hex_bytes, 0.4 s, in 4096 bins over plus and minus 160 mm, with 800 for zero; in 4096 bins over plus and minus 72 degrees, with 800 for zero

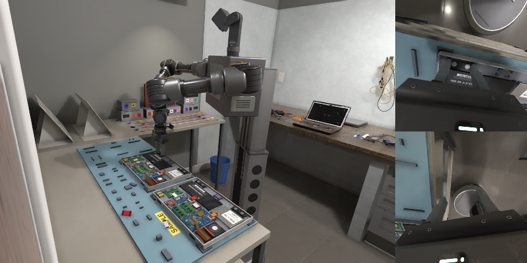R -227 472 1467, 0 100 0, 51 0 86, 70. L -188 528 1186, -1 100 0, 61 0 -79, 46. Base. Camera 570, 2 32 95, 100 -5 0

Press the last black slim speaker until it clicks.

8008008008008008005DE7FF7FD7CB80080080095D800800800
